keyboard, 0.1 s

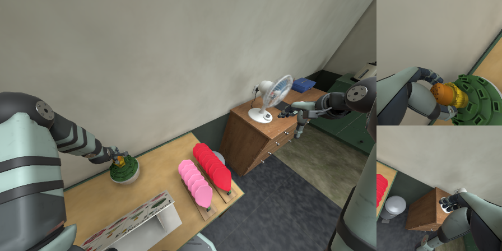R 345 304 307, 0 100 0, 3 0 100, 81, tips 13 -10 103, 18 89 104, 3 90 105, -11 90 102. L -387 610 360, -1 100 -1, 46 0 -89, 51, tips 12 -7 104, 20 -71 105, 5 -71 105, -8 -34 55. Base. Camera 825, 0 71 71, 100 0 0

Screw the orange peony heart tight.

R> a1 L> a1 f1 q11 x1
